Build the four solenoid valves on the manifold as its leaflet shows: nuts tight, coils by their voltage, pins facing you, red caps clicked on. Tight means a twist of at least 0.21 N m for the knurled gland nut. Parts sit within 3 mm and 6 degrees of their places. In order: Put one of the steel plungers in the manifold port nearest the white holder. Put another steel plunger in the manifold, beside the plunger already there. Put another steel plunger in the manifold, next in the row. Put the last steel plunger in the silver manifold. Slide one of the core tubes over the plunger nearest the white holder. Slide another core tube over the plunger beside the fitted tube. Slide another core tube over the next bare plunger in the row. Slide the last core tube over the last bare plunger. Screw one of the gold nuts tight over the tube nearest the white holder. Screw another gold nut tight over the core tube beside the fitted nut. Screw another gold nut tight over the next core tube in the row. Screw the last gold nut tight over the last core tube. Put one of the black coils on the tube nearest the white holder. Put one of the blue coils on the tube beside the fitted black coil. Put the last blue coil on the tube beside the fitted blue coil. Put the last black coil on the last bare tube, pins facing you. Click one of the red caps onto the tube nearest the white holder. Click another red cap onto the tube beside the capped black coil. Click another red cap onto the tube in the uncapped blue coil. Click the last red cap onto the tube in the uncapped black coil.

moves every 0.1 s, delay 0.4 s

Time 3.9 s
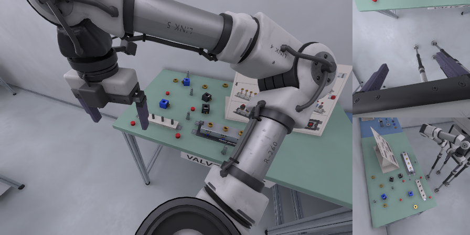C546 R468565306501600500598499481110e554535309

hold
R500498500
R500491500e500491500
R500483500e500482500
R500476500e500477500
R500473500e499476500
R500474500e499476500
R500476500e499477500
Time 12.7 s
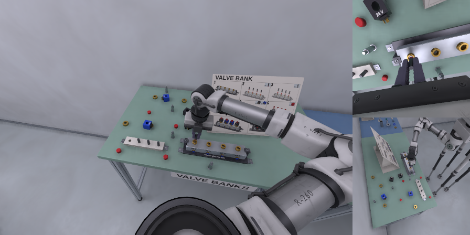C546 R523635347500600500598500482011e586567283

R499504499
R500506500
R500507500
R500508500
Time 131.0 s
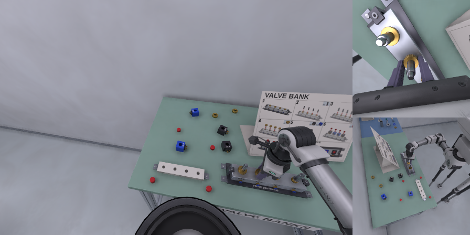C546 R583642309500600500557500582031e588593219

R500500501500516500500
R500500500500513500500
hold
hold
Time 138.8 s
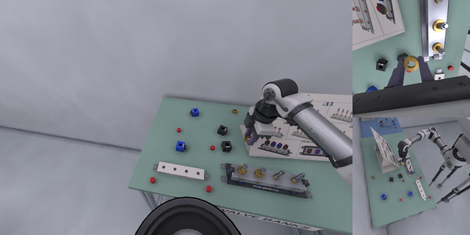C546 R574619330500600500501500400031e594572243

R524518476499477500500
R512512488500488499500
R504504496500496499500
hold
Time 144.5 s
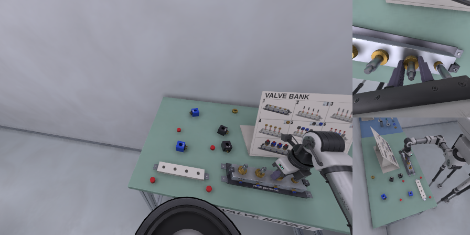C546 R599642306500600501597500524030e587598217

R499499501500487500500
R499497501500464500500
R500497501500448500500
R500499501500442500500e501493499
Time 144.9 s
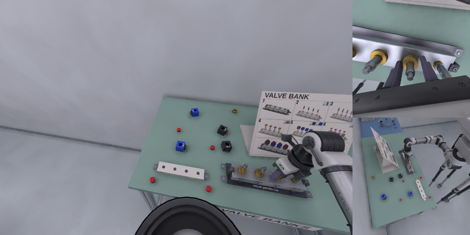C546 R599643306500600500597500524040e587598217

R500500500500442500500
R500500500501442501500
R500499500501442501500
R500500500500441500500
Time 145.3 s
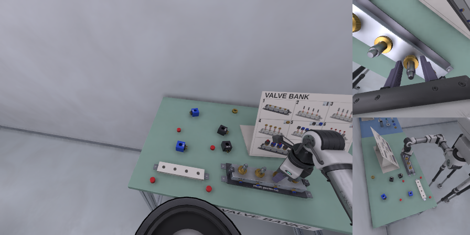C546 R599642306500600500570500571040e587595217

R500500500500441499500e501495501
R500500500500442500500
R500500500501442501500
R500500500501442501500
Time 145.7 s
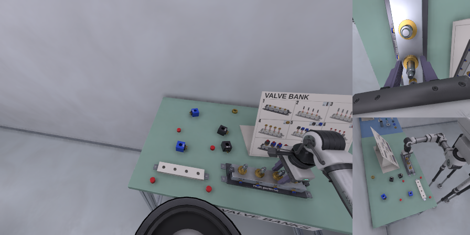C546 R599642306500600500492500600040e588592217

R500500500500442500500
R501500500500442499500e500498499
R500500500500441500500
R500500500500441501500
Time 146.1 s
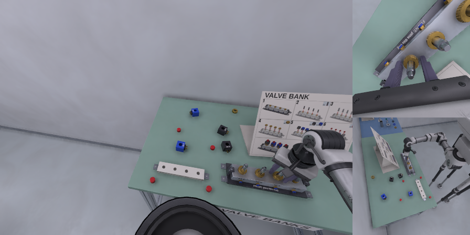C546 R599642306500600500420500559040e588590217

R500500500500442500500
R500500500501442500500
R500499500501442500500e500497500
R500499500500442500500
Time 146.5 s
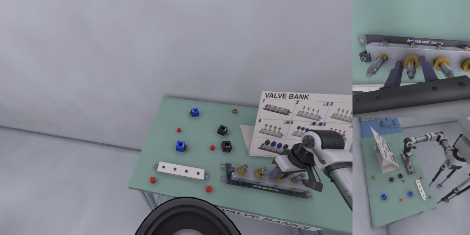C546 R599642306500600499402500478040e588588216

R500500500500442500500
R500500500500441500500
R500500500500454500480e500500501
R500500500500477500500
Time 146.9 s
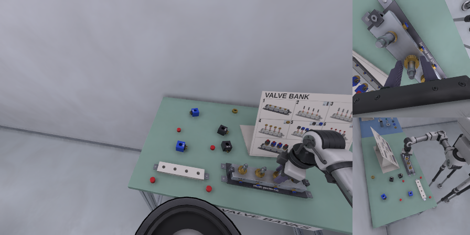C546 R599641306500600500452500412040e588585216

hold
hold
hold
hold
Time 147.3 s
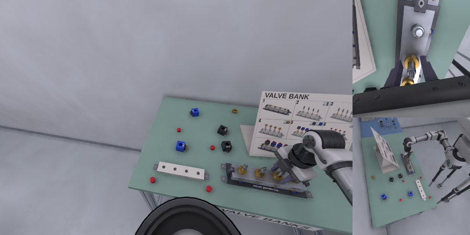C546 R599642306500600500523500403040e588585216

hold
hold
R500500501500513500500
R500500501500536500500
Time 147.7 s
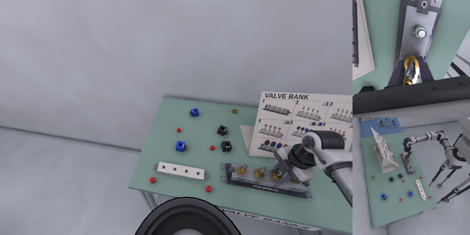C546 R599642306500600500524500403030e588585216

R500500501500552500500
R500500501500558500500
R500500501500559500500e500506501
R500500501500560500500
R500500501500560500500
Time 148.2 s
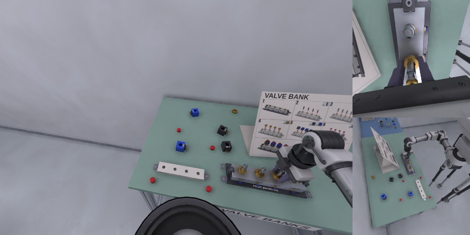C546 R599642306500600500491500400030e588585216

R500500501500559500500
R500500501500559500500e500506502
R500500501500559500500
R501500501500559500500
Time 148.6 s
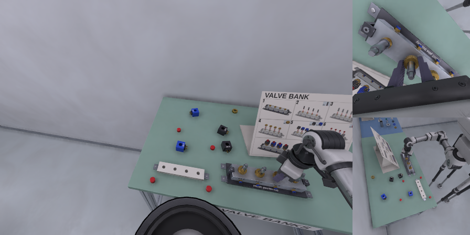C546 R599642306500600500419500442030e588586216

R501500501500560500500e500506502
R501500501500560500500
R501500501500559500500
R501500501500559499500e499508501
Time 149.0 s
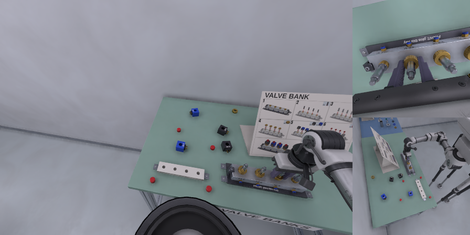C546 R599642306500600500403500523030e588588216

R501500501500560499500
R501500501500560500500
R501501501500559500500
R501501500499559499500
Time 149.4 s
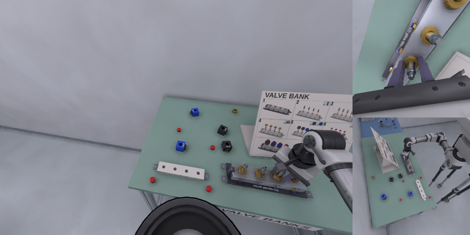C546 R599642306500600500454500589030e588590216

R501501500499560500500e499509502
R501501500499560500500
R501501500499559500500
R501501500499546500500
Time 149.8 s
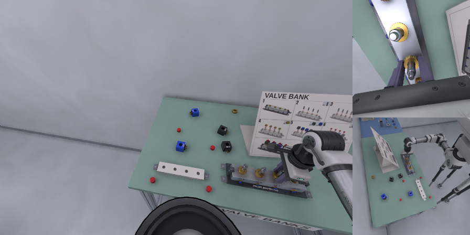C546 R599642306500600500537500593030e588594217

R501501500500523500500
hold
hold
R501501500500500500510
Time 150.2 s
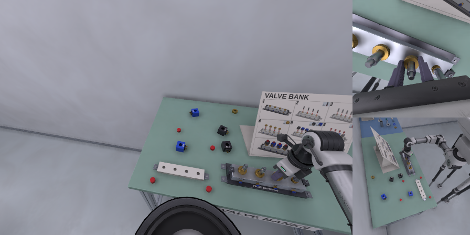C546 R599642306500600500595500533030e587597217

hold
hold
hold
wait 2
R499499500500495500500
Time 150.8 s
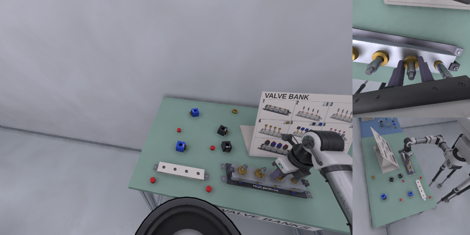C546 R599642306500600500598500521030e587598217

R499499500500476500500
R500499500500455500500e501496500
R500499500500444500500
R500499500500442500500
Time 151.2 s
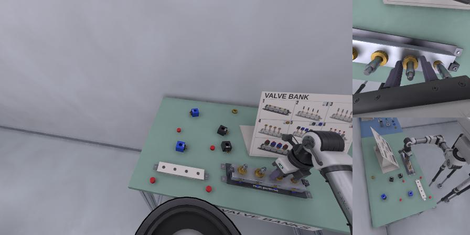C546 R599643306500600500598500521040e587598217

R500500500500441500500
R500500500500441500500
R500500500501442500500e500495499
R500500500500442500500
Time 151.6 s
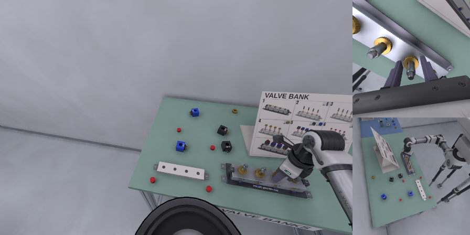C546 R599642306500600500572500569040e587596217

R501500500500442500500
R501500500500442500500
R500500500500442501500e500498498
R499500500500441501500
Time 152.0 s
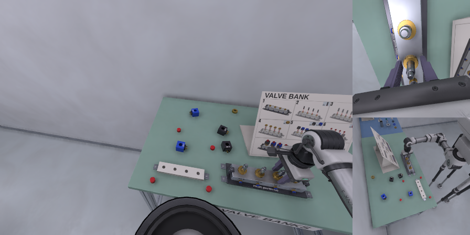C546 R599642306500600500495500600040e588592217

R500500500501441500500
R500500500501442500500
R500500500500442500500
R500500500500442500500e501496502
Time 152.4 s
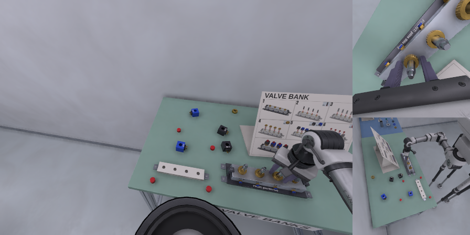C546 R599642306500600499421501562040e588590217

R500500500500442500500
R500499500500441500500
R500499500500441500500e500497500
R500500500500442501500
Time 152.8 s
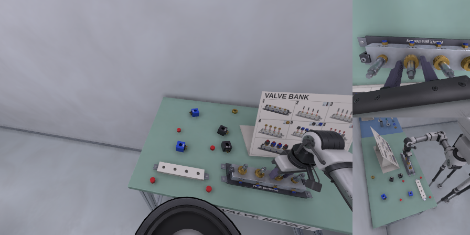C546 R599642306500600500402500481040e588587216

R500500500500442501500
R500500500500446500480
R500500500500465500500
hold
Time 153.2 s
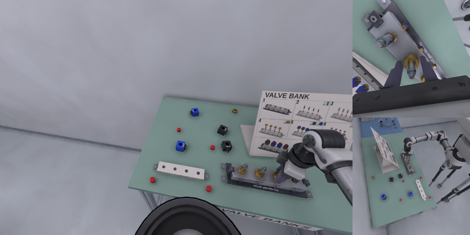C546 R599641306501600500451500413040e588585216

R501500500500498500500
hold
hold
R500500501500504500500
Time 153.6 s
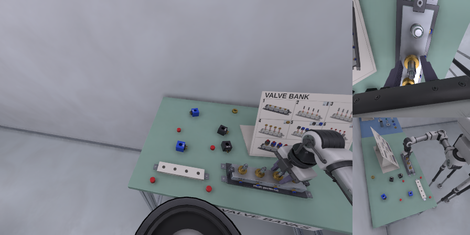C546 R599642306500600500520500402040e588584216

R500500501500524500500e500505501
R500500501500546500500
R500500501500557500500
R500500501500559499500
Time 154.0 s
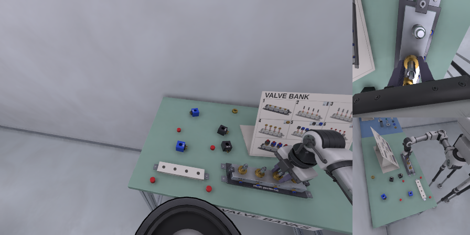C546 R599642306500600499522499402030e588584216

R500500501500559499500e500505501
R500500501500559500500
R500500501500559500500
R500501501500559500500e499507500
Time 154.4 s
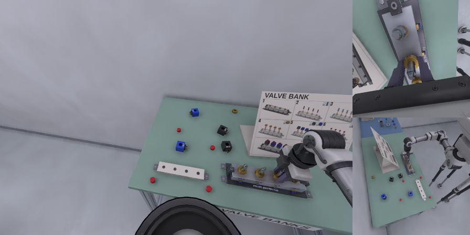C546 R599642306500600500468500405030e588585216

R500501501500559500500
R501501501500559500500
R501501501500560500500
R501501501500560499500
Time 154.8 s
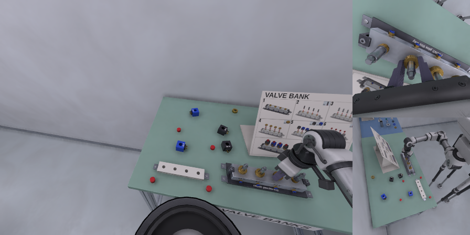C546 R599641306500600499408500461030e588586216

R501501501500559499500e500506502
R501501501500559499500
R501501501500560499500
R501501501500560499500e499509501
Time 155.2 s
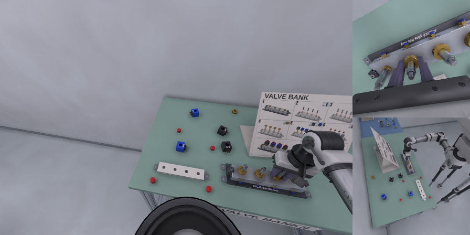C546 R599643306500600500410500544030e588590216

R501501501499559500500
R501501500499559500500
R501501500499559500500
R501501500499559499500
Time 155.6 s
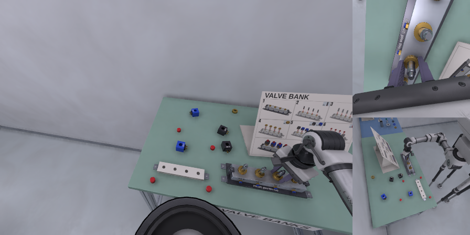C546 R599642306500600500475500597030e588591216

R501501500499559499500e499510502
R501501500500555500500
R501501500500535500500
R501501500500514500500
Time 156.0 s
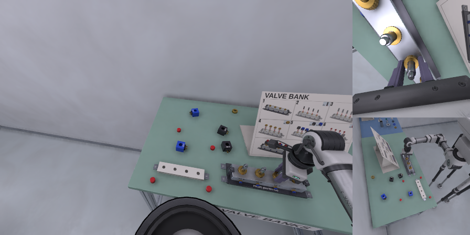C546 R599642306500600500556500583030e587595217

hold
hold
R501501500500500500510
hold
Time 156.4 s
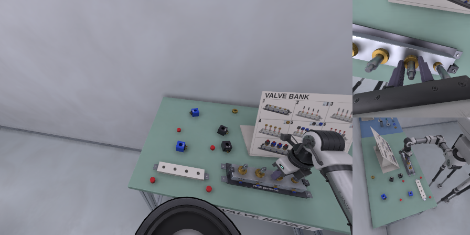C546 R599642306500600500597500525030e587598217

hold
hold
R499500500500495500500
R499499500500476500500
R500499500500455500500
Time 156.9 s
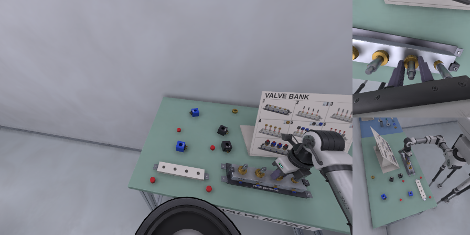C546 R599642306500600500598500522034e587598218

R500499500500444500500
R500499500500441500500
R500500500500441500500e500496498
R500500500501442500500
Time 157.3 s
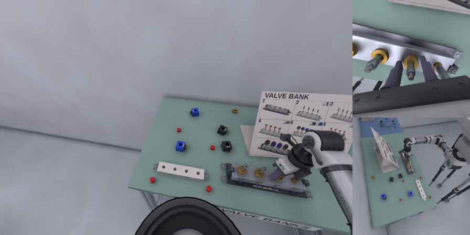C546 R599642306500600500593500536040e587597217

R500500500501442501500
R500500500500442500500
R500500500500442500500
R500500500500441500500e501495501
